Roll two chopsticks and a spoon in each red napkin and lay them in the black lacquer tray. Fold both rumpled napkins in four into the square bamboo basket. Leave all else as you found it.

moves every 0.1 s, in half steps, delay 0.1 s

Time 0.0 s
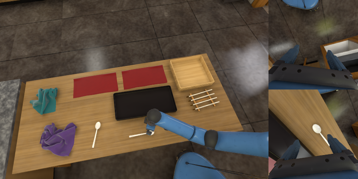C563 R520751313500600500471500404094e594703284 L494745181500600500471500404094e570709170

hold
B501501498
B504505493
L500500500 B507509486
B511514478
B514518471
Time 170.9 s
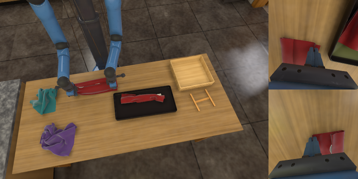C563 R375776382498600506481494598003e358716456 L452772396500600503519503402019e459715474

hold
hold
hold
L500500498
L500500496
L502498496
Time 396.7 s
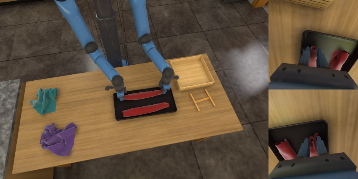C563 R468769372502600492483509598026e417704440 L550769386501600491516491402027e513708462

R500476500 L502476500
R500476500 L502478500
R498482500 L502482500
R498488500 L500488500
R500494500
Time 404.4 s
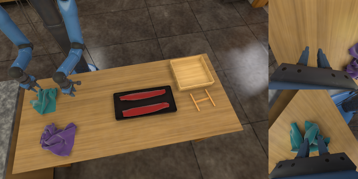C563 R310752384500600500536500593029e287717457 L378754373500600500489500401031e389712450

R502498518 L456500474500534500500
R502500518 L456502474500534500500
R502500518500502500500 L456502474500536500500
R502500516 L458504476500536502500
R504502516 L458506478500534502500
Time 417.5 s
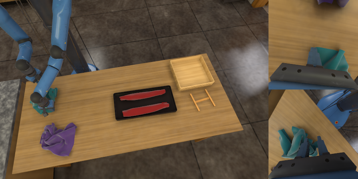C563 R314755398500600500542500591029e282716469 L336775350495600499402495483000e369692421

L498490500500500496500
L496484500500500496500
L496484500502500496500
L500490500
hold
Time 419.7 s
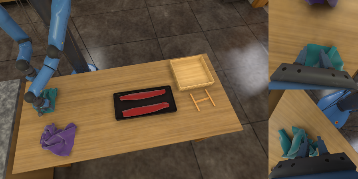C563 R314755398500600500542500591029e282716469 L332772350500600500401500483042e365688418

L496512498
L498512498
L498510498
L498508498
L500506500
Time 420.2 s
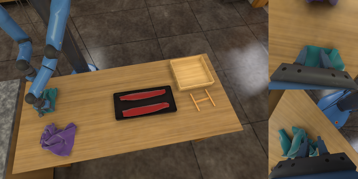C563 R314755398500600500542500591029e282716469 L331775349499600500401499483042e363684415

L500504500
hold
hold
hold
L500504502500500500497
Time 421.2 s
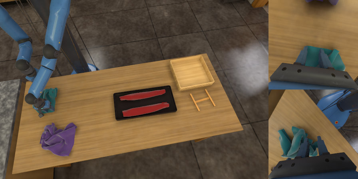C563 R314755398500600500542500591029e282716469 L331775349500600500401500483040e363684415

hold
L500504502500500500496
hold
L502504502500500500497
hold
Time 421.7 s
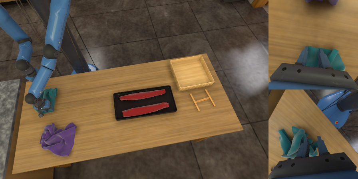C563 R314755398500600500542500591029e282716469 L331775349500600499401500483033e363684415

L502504500502500500497
hold
L500504502500500500497
hold
L502504502500500500497
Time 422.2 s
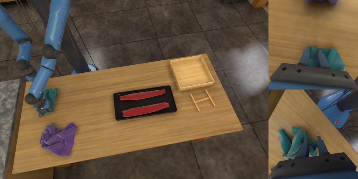C563 R314755398500600500542500591029e282716469 L331775349500600500401500483027e363684415

hold
hold
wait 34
L500504502500500500497
hold
hold
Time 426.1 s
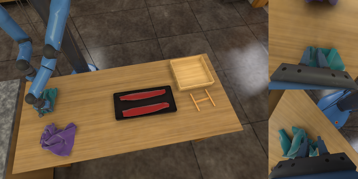C563 R314755398500600500542500591029e282716469 L331775349500600500401500483021e363684415

L502504502500500500497
hold
L502504502502500500497
hold
L500504502500500500497
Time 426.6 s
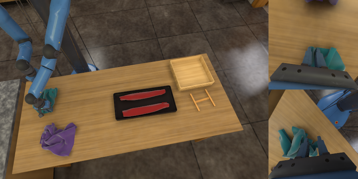C563 R314755398500600500542500591029e282716469 L331775349500600500401500483016e363684414

hold
L502504502500500500497
hold
L500504502500500500497
hold
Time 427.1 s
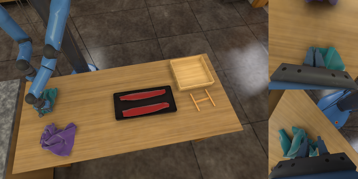C563 R314755398500600500542500591029e282716469 L331775349500600500401500483004e363684415

L502504502500500500497
hold
hold
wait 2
L504496500502500500505
L508486498500498500500
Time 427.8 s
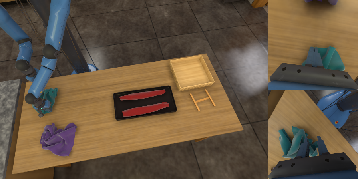C563 R314755398500600500542500591029e282716469 L331775349500600500401500483002e363685415

L516472490496496500500
L526466486494492500500
L534464478492486500500
L540468472488482500500
L544470468486482500500
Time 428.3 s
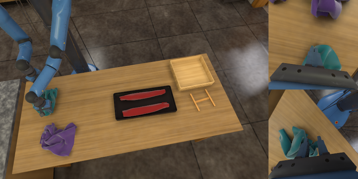C563 R314755398500600500542500591029e282716469 L338767345500600494403498475002e368691420

L546472470486482500500
L546472468486480498500
L544472468484480498500
L544472470486482500500
L540474474488484500500
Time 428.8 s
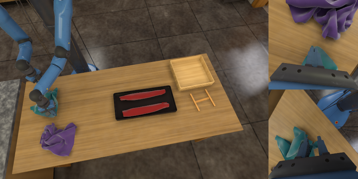C563 R314755398500600500542500591029e282716469 L350760336503598481409494459002e374696423

L530480478490488500500
L520488486492492500500
L510494494496496500500
hold
hold
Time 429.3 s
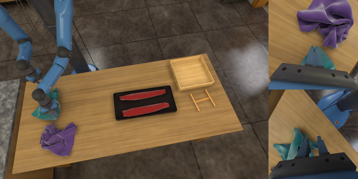C563 R314755398500600500542500591029e282716469 L356756332504597474413491452002e377697424

hold
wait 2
R506502498500506500514
R514504496500510500500
R524508494500516500500
R532512494500524500500
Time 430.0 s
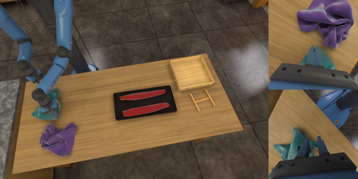C563 R316755398500600500546500589029e282716468 L356756332504597474413491452002e377697424

R538514492500530500500
R540514492500530500500
R536516492500530498500
R534520494500530498500
R530524494500530500500
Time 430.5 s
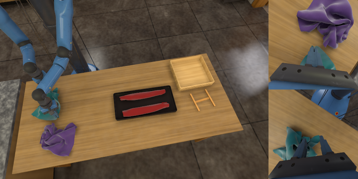C563 R326760396500600500570500572043e284717461 L356756332504597474413491452002e377697424

R524526496500526500500
R516522496500520498500
R510514498500512498500
R504506500500506500500
hold
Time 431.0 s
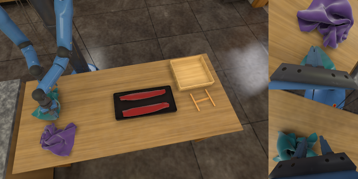C563 R331765395500600500582500558043e286717460 L356756332504597474413491452002e377697424

hold
R500500500500504500500
R500504500500510500500
R500506500500518500500
R500508500500526500500
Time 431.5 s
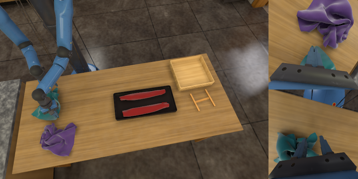C563 R331766395500600500585500553043e286717460 L356756332504597474413491452002e377697424

R500510498500530500500
R500510498500532500500
R500510498500532500500
R500512498500528500500
R500516500500522500500
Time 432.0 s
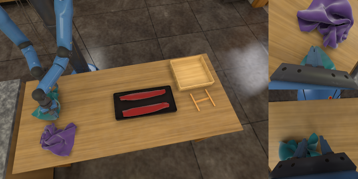C563 R331769394500600500597500526043e286717459 L356756332504597474413491452002e377697424

R500518500498514500500
R500520500
R500520500500502500500
R500516500
R500512500
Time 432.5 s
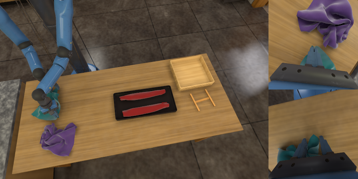C563 R331774394500600500599500517043e286717460 L356756332504597474413491452002e377697424

R500508500500500500497
R500506500500500500496
R500504500500500500508
hold
hold
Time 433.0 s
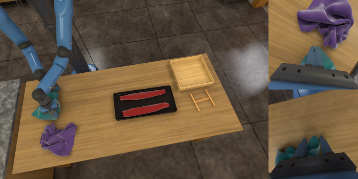C563 R331776394499600500599501517043e286717459 L356756332504597474413491452002e377697424

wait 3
R500502502
hold
hold
R500502502500500498497
hold
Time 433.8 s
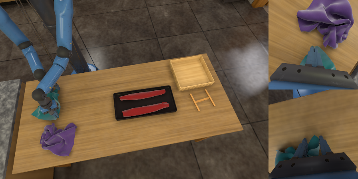C563 R331776394500600500599500517042e286717459 L356756332504597474413491452002e377697424

hold
hold
R500504500502498500497
hold
R500504500500500500497
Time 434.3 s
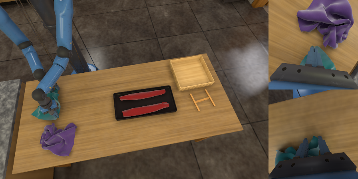C563 R331776394500600500598500517036e286717460 L356756332504597474413491452002e377697424

hold
R500502502502500500497
hold
R500504500500500500497
hold
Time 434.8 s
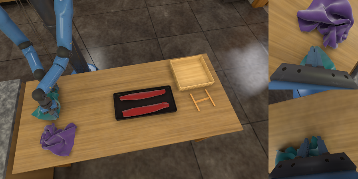C563 R331776394500600500599501517027e286717460 L356756332504597474413491452002e377697424

R500502502502500498497
hold
R500504500500500500497
hold
R500504502500500500497
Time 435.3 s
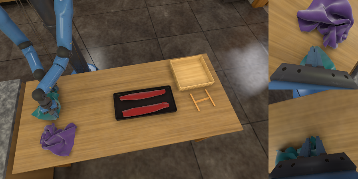C563 R331776394500600499599500517021e286717460 L356756332504597474413491452002e377697424

hold
R500502502502498500497
hold
R500504500502500500497
hold
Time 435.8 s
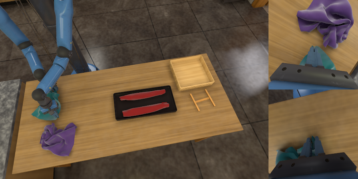C563 R331776394500600500599500517012e286717460 L356756332504597474413491452002e377697424

R500504502500500500497
hold
R500504502502500500497
hold
R500504500500500500497
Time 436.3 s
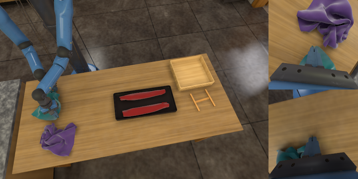C563 R331776394500600500599500517003e286717460 L356756332504597474413491452002e377697424

hold
hold
R500504502502500500508
R500496500500498500504 L502496500500498500500
R500486498498494500500 L504490500498494500500
R502468494494490498500 L510480502496492502500
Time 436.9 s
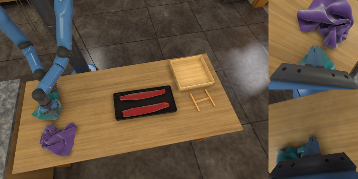C563 R331775394500600499598500518002e285717460 L357755332504597474413491451002e377698424

R502448488488484500504 L516468504492488504500
R502438484484478500500 L524460506490484504500
R502438482480476502500 L528458508488482504500
R504440480478476502500 L528458506488482504500
R504442480478476502500 L528458506488482504500
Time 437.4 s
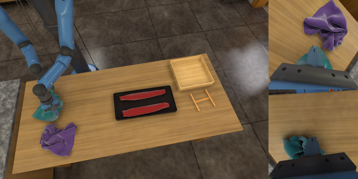C563 R332760390501599485593504535002e284717462 L362746334505594466421483441002e380702431

R502444480476478502500 L530458508486482506500
R504442478476476502500 L530458508486482506500
R506440476476476502500 L530456508488482506500
R504440472478476506500 L534454508488482506500
R504440468478476508500 L538450508486482506500
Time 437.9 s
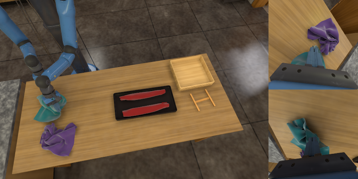C563 R333744384505593465583515553002e283716463 L370734336507589456433471431002e384706437

R506438462480476510500 L540448510484484508500
R506436458480476512500 L542446510484484510500
R506436458478478514500 L544446510484482510500
R508438458478478514500 L542444510484484508500
R508436458480476512500 L542444510484484508500
